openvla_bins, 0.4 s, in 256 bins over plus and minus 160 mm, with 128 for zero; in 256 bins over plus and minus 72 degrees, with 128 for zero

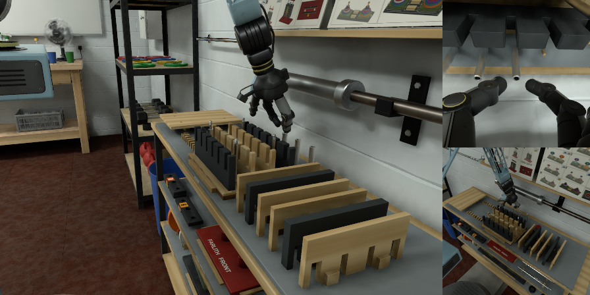R 182 -75 989, 36 79 50, -37 -37 85, 28, tips 0 -27 175, 30 125 157, 0 25 178, -30 124 157. Camera 389, 1 -94 -33

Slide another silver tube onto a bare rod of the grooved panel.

131 134 131 128 128 127 46 128 128 128 128 128 128 128 128 128 128 128 128
